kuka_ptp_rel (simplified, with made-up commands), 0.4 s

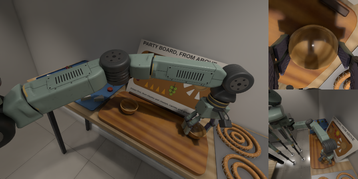R joints 45 108 95 53 73 97 71, 428 -624 57, 0 0 -100, 18 -98 0, 80. Torso joints 583. Base. Camera 83 -346 435, 81 1 -58, 13 -98 16

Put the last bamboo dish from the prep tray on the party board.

PTP_REL {A1 -0.03, A2 -0.06, A3 0.01, A4 0.13, A5 0.05, A6 -0.13, A7 -0.09}
GRIP(94.9)
